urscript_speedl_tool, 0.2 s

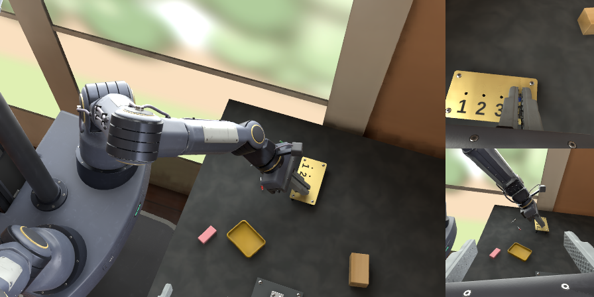R -65 1087 290, 32 26 91, 94 -20 -27, 110. L 173 1309 615, 64 74 -21, -31 0 -95, 3. Camera 1353, -2 87 49, 100 2 0

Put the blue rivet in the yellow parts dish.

speedl(in_tool([0.000, 0.000, 0.000, 0.00, 0.00, 0.00]), a=5) # right
rq_move(0) # right
speedl(in_tool([0.000, 0.000, 0.000, 0.00, 0.00, 0.00]), a=5) # left
rq_move(255) # left
